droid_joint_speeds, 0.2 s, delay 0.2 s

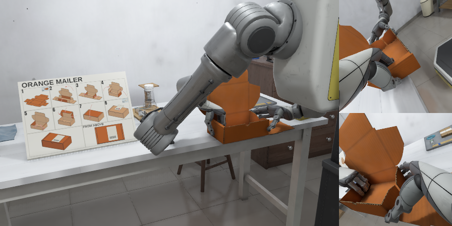R joints 49 61 -96 122 129 31 6, 475 -95 787, -1 90 -44, 100 2 1, 104, tips 8 -13 131, 27 132 123, 8 131 125, -11 122 126. L joints 22 36 -36 118 65 -77 -35, 484 110 774, 0 0 -100, -1 100 0, 5, tips 17 -40 133, 27 -62 135, 7 -62 133, -12 -62 131. Torso joints 718. Base. Camera -555 670 1263, 89 -31 -32, -34 -94 -3

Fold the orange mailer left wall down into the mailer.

[0.00, 0.00, 0.00, 0.00, 0.00, 0.00, 0.00, 0.00, -0.005, -0.001, 0.001, 0.000, 0.000, 0.000, 0.002, -0.006, 0.000, 0.000, 0.000, 0.000, -0.01, 0.00, -0.02, 0.02, -0.06, 0.00, 0.02, 0.91, -0.003, 0.015, -0.002, 0.002, -0.017, 0.001, 0.000, -0.016, 0.001, 0.000, -0.017, 0.000, 0.001, 0.000, 0.000, 0.00]
